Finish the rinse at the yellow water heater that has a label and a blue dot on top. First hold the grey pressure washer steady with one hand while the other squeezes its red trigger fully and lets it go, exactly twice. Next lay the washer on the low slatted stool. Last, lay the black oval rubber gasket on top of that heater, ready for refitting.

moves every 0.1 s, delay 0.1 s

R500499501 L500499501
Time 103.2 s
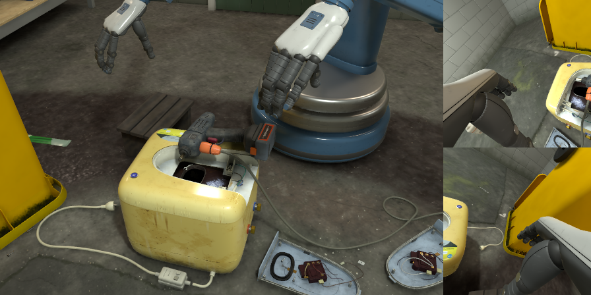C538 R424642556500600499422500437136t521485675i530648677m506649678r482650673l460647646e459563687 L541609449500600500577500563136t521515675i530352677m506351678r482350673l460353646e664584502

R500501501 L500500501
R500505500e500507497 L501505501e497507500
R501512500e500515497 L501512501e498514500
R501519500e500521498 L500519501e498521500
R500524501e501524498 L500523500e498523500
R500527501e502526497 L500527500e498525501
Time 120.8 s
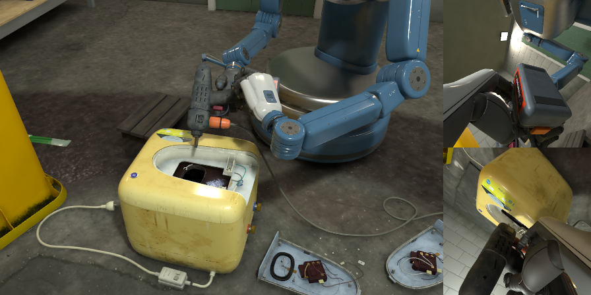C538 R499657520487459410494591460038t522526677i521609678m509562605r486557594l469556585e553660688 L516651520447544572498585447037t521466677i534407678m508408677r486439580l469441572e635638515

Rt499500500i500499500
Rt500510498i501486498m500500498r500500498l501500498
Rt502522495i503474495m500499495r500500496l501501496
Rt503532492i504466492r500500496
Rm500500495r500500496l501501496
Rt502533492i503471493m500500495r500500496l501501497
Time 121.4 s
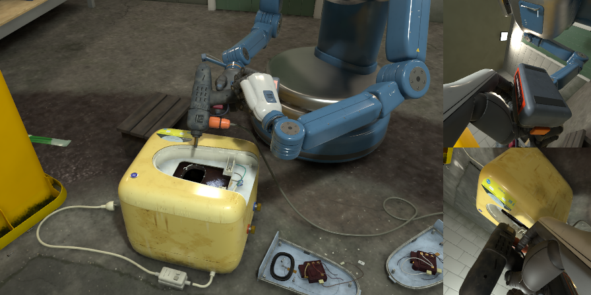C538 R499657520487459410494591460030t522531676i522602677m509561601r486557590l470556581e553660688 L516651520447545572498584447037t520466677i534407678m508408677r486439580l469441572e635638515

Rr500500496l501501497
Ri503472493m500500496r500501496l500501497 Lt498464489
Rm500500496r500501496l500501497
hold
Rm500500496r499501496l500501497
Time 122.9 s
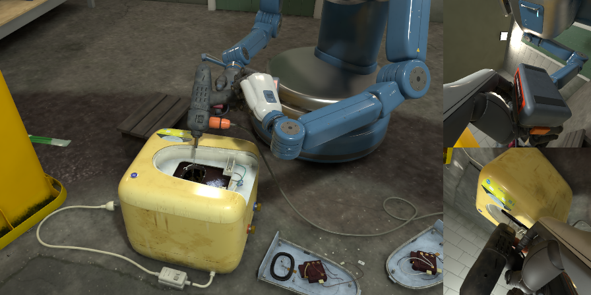C538 R499657520487460410494591460030t522531676i521602677m509563589r486560579l469559572e553660688 L516651519447545572499584446037t521466677i534407678m508408677r486439580l469441572e635637515

hold
hold
Rt502528493i503475494m500501500r499501500 Lt499464489
Rt500512498i501490498r500501500
Rt500499500i500501500m500499500r500499500
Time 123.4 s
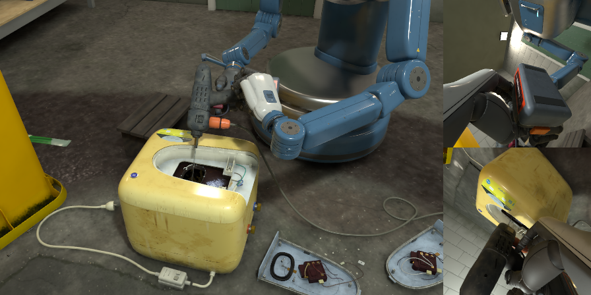C538 R499657520487460410494591460030t522531676i521602677m509564589r486560579l469559572e553660688 L516651519447545572499584446037t521466677i534407678m508408677r486439580l469441572e635637515

Rm500499500r500499500
hold
Rt500501500i500497500
Rt500500499i500498500
Rt500495500i501501500m500500503r500499502l500499502
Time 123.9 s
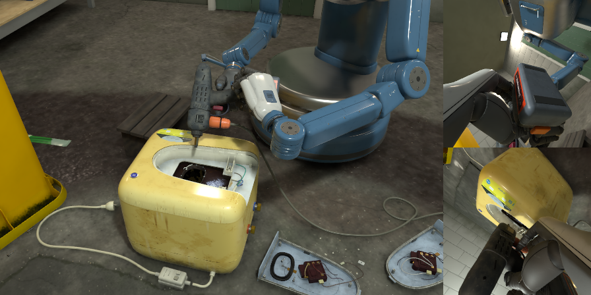C538 R498657520487459410494591460036t522528677i521608678m509563589r486559580l469559572e553660688 L516651520447544572498585447037t521466677i534407678m508408677r486439580l469441572e635638515

Rt500493500i501503500m500499508r500499505l500498505
Ri501504500m500499508l500498504
Rt500498500i500504500m500500509r500499509l501498507
Rm500500508l501500505
Rm500500507r500500505l501500504
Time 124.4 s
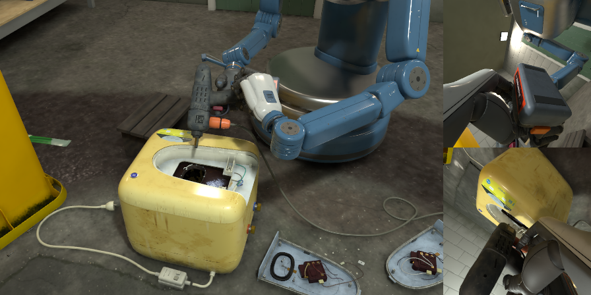C538 R499657520487459410494591460044t522521677i522611678m509562598r486558585l469557577e553660688 L516651519447544572498585447037t521466677i534407678m508408677r486439580l469441572e635638515

R500501501i500502500r500500503l500500502
R500504502m500500502r500500503l500500502
Rt500501500l500500502
R500501502i500499500r500500502l501500502
Ri500497500l501499501
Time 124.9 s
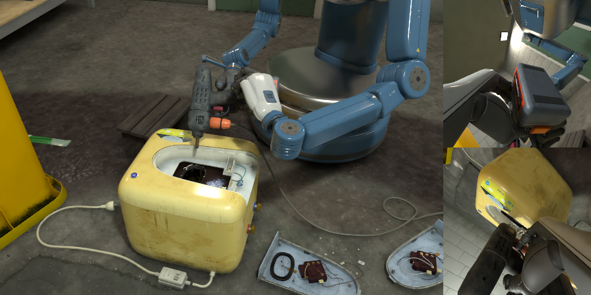C538 R498658520487459410494591460045t522522677i522614678m509562605r486557593l469557583e553660689 L516652520447545572499585447037t522466677i534407678m508408677r486439580l469441572e635638515

Rl501499501
hold
hold
hold
hold
